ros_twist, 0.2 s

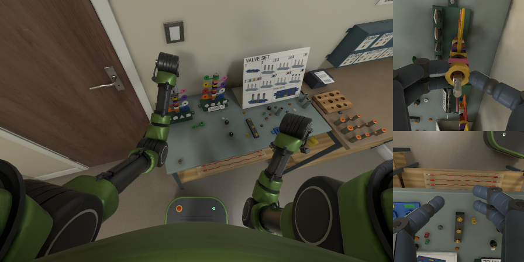R 384 -390 914, 0 0 -100, -38 93 0, 38, tips 0 -28 145, 12 27 147, -12 27 147. L 674 122 963, 0 -1 -100, 97 25 0, 23, tips 0 21 129, 12 -19 130, -12 -19 131. Base. Head 0 60. Camera 100 -1 1551, 50 0 -87, 0 -100 0

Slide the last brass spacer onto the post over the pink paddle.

right_twist: {linear: {x: 0.000, y: 0.000, z: 0.000}, angular: {x: 0.00, y: 0.00, z: 0.00}}
right_gripper: {position: 0.038}
right_thumb: {thumb_x: 0.000, thumb_y: 0.000, thumb_z: 0.000}
right_index: {index_x: 0.000, index_y: 0.000, index_z: 0.000}
right_middle: {middle_x: 0.000, middle_y: 0.000, middle_z: 0.000}
left_twist: {linear: {x: 0.000, y: 0.000, z: 0.015}, angular: {x: 0.00, y: 0.00, z: 0.00}}
left_gripper: {position: 0.026}
left_thumb: {thumb_x: 0.000, thumb_y: 0.022, thumb_z: 0.008}
left_index: {index_x: 0.000, index_y: -0.020, index_z: 0.006}
left_middle: {middle_x: 0.000, middle_y: -0.020, middle_z: 0.006}
cmd_vel: {linear: {x: 0.000, y: 0.000}, angular: {z: 0.00}}
head: {pan: 0.00, tilt: 0.00}
